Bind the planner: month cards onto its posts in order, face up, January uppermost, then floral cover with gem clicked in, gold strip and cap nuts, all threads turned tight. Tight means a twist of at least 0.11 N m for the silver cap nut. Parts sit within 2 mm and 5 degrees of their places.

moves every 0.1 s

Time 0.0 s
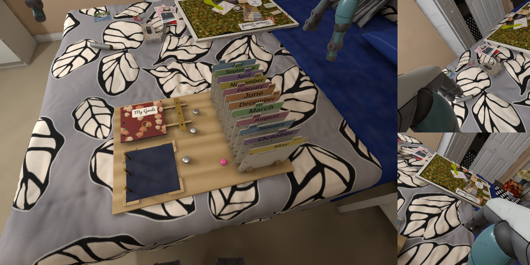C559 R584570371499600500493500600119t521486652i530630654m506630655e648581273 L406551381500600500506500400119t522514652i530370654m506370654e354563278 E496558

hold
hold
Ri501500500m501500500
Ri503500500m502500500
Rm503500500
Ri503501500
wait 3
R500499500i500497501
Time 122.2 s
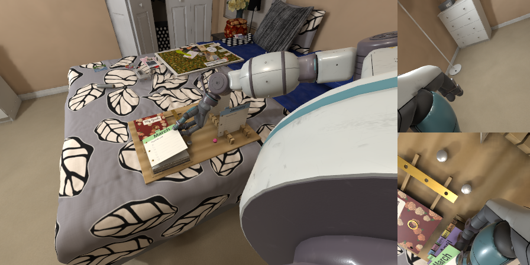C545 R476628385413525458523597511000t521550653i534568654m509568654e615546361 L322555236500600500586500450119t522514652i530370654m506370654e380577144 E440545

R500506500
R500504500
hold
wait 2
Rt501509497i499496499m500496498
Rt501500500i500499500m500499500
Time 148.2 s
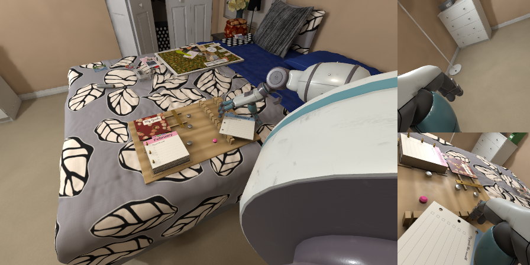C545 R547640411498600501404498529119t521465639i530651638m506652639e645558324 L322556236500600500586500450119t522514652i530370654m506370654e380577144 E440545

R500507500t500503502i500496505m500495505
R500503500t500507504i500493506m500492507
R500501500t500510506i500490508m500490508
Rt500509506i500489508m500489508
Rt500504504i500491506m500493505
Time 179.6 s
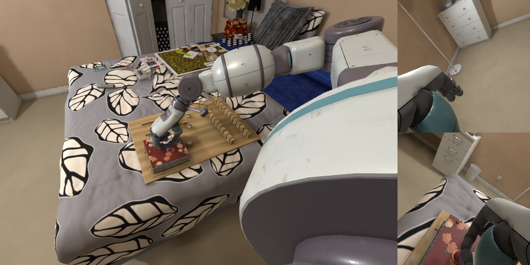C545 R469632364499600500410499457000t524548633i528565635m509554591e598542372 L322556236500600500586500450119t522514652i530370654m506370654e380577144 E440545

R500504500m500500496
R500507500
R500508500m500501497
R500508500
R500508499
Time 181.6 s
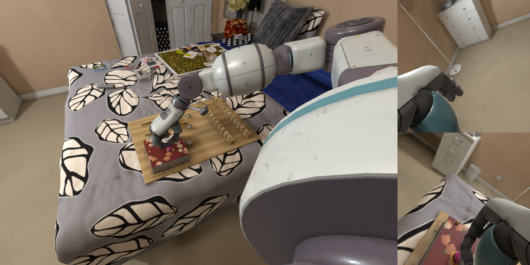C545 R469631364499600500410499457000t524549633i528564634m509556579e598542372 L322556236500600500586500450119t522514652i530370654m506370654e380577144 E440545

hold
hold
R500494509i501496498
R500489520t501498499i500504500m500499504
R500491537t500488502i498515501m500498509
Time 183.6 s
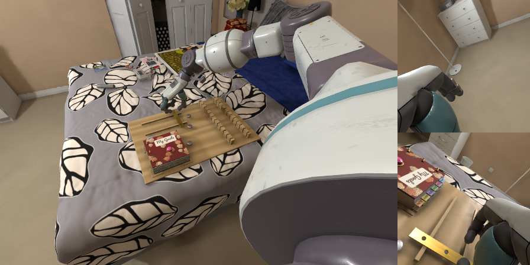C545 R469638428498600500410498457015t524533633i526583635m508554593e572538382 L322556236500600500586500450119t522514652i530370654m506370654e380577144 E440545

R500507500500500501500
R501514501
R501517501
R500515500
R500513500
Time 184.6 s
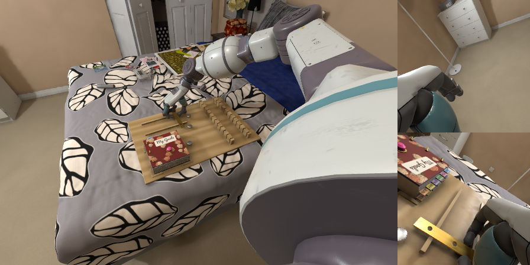C545 R469647428497600500410498457009t524537634i526579635m508554593e568540383 L322556236500600500586500450119t522514652i530370654m506370654e380577144 E440545

Rt500502500i501495500
Rt500502500i500495500
Rt500499499i500499499
Rt500501498i500498498m500500498
Rt501503498i501496498m500499496
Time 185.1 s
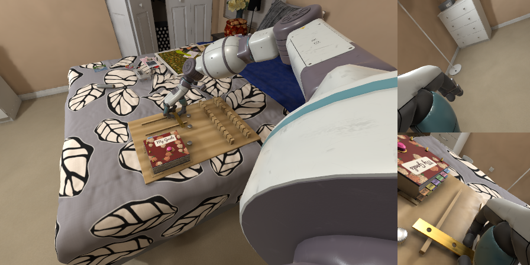C545 R469647428497600500410498457007t524537633i527575635m508554593e569540383 L322556236500600500586500450119t522514652i530370654m506370654e380577144 E440545

Rt501504498i501496498
Rt501506499i501495499m500500496
Rm500500496
Rm500500496
R500498500i500495498m500500496
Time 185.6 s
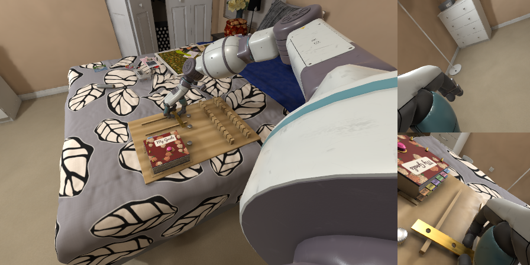C545 R469647428497600500410498457004t524539633i527573635m508554586e569540383 L322556236500600500586500450119t522514652i530370654m506370654e380577144 E440545

R500492500m500500496
R500485499t500505498i501494498m500500496
R499475497t500503499i501497499m500501497
R497467492m500501500
R493461480
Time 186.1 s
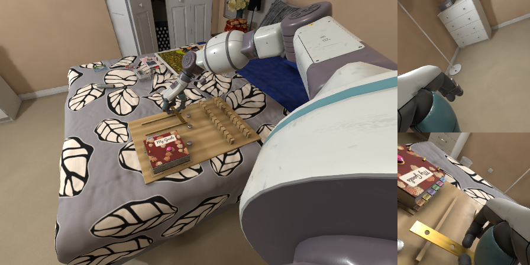C545 R468638427497600500410498457003t524539633i527572635m508554581e573537382 L322556236500600500586500450119t522514652i530370654m506370654e380577144 E440545

R488461465
R482474449m500500502
R478489438
R476500432
R476500433e503501498
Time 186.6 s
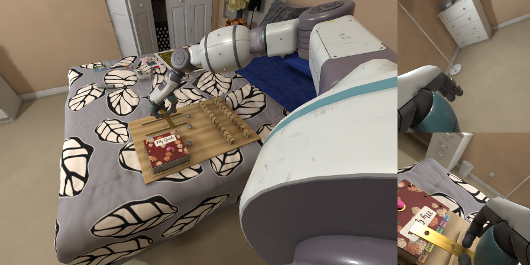C545 R459627401498600501410498457003t524539633i527572635m508555584e581536380 L322556236500600500586500450119t522514652i530370654m506370654e380577144 E440545

R476500433e497502500
R477501435
R481505444
R485510457
R490516473
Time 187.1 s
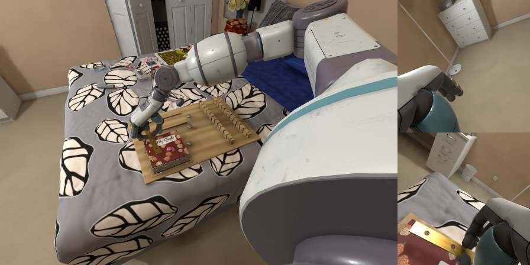C545 R449629371498600500410498457003t524539633i527572635m508555584e577535381 L322556236500600500586500450119t522514652i530370654m506370654e380577144 E440545

R494517485
R498512493
R500504498500500501500
hold
hold
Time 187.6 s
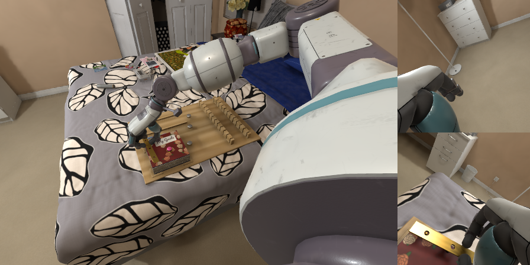C545 R447633367497600500410498457003t524539633i527572635m508555584e574535382 L322556236500600500586500450119t522514652i530370654m506370654e380577144 E440545

R499501500502505497500
R498503500505509495500
R498503500505507496500
R499505500
R500506500
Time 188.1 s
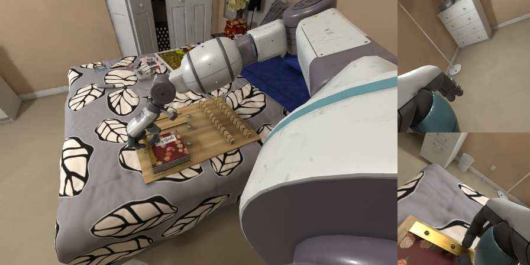C545 R447635367502600505406504465003t524539633i527572635m508555584e572533383 L322556236500600500586500450119t522514652i530370654m506370654e380577144 E440545

R500507500
R500507500
R500506500
hold
R501502500
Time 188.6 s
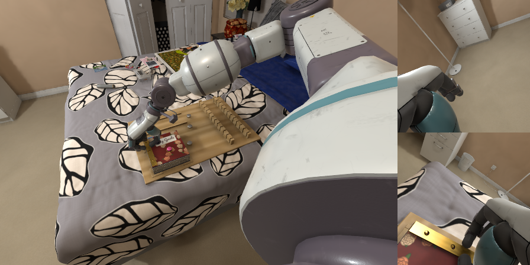C545 R447637367502600505406504465004t524539633i528572635m508555584e570533383 L322556236500600500586500450119t522514652i530370654m506370654e380577144 E440545

hold
hold
hold
R501502499
hold
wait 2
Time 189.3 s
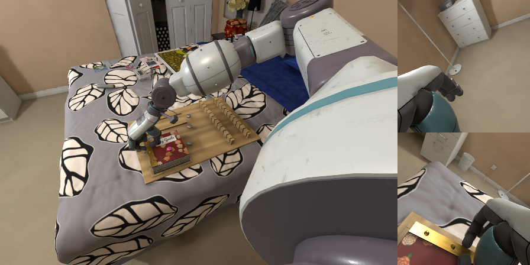C545 R447638367502600505406504465004t524539633i528572635m508555584e570533383 L322556236500600500586500450119t522514652i530370654m506370654e380577144 E440545

Rt501502499i500498499
Rt500501500i500499500
Rt500499500i500501500
hold
Rt500499500i500502500
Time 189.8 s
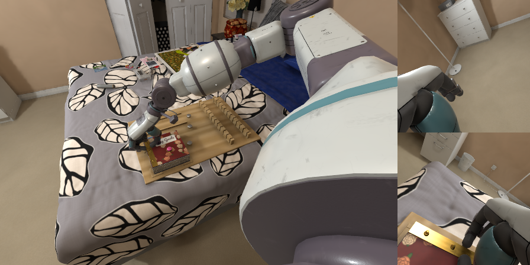C545 R447638367502600505406504465005t524538633i528572635m508555584e571533383 L322556236500600500586500450119t522514652i530370654m506370654e380577144 E440545

Rt500498500i500502500
Rt500497500i499504501
Rt500494500i499509500m500500503
Rm500500506
Rt500498500i499506500m500500507
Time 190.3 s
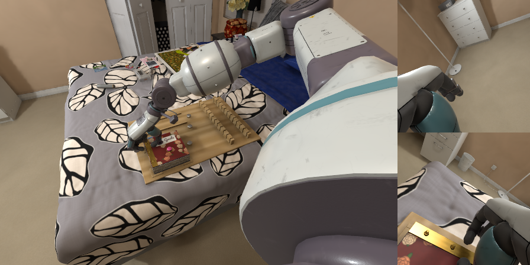C545 R447638367502600505406504465015t524533633i527582635m508554588e570533383 L322556236500600500586500450119t522514652i530370654m506370654e380577144 E440545

R500498500m500500505
R500491500m500500503
R500482500m500500502
R500476500
R500476500
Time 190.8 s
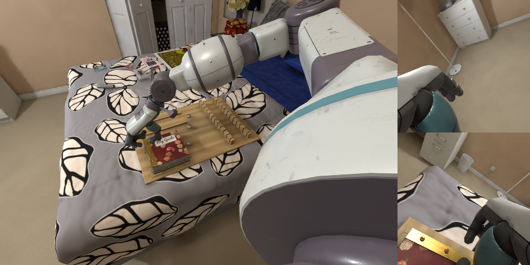C545 R447630367502600505406504465015t524533633i526583635m508554592e573533382 L322556236500600500586500450119t522514652i530370654m506370654e380577144 E440545

R500485500
R500495500
hold
hold
hold
Rt501497505i499505507m500500505
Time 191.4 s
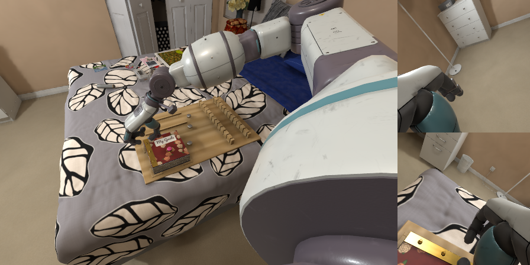C545 R447628367502600505406504465015t524533633i526583635m508554593e574532382 L322556236500600500586500450119t522514652i530370654m506370654e380577144 E440545

Rt501485515i500519517m499506526
Rt500470520i501536519m498533552
Rt498461514i504539510m500563554
Rt499469504i506522502m501567534
Rt498484498i507511498m503542509
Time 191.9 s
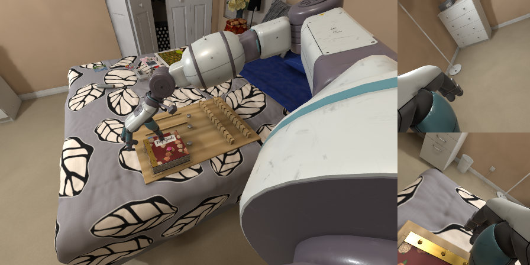C545 R447628367502600505406504465092t523498654i527624655m507597651e574532382 L322556236500600500586500450119t522514652i530370654m506370654e380577144 E440545

Rt498493498i505503499m502521500
hold
R500499500t499504501i501500500m500498500
R504494504500498500500t500510501i501497500m500491500
R509487509499496500500t500512501i500494500m500488500
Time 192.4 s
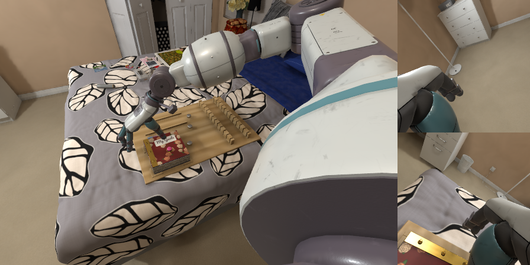C545 R448627367502600505407504464112t521492653i533624655m509625654e575532381 L322556236500600500586500450119t522514652i530370654m506370654e380577144 E440545

R521486520499493500500t500511500i500492499m500489500
R533491531499490500500t500511500m500489500
R543497541498488500500t500511500i500494499m500489500
R548500547498486500500t500511500i500493500m500489500
R551501549498485500500t500511500i500490500m500489500
